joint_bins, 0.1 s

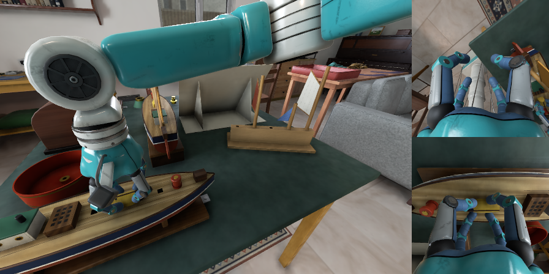R joints 73 19 -81 93 71 -81 48, 385 -1 96, 3 2 -100, 76 65 3, 25, tips 0 -17 119, 23 0 122, 0 22 123, -19 0 121. L joints 56 82 -72 132 -103 73 69, 321 330 147, 1 0 -100, 100 8 1, 53, tips 0 33 123, 33 0 123, 0 -34 123, -33 0 123. Torso joints 482. Base. Head -28 32. Camera 155 -42 338, 75 -40 -53, -47 -88 0

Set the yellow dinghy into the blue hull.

127 127 127 126 127 129 127 21 128 128 128 128 128 127 128 128 127 128 128 127 128 128 128 128 128 128 128 108 128 128 128 128 128 128 128 128 128 128 128 128 128 128 128 128 128 128
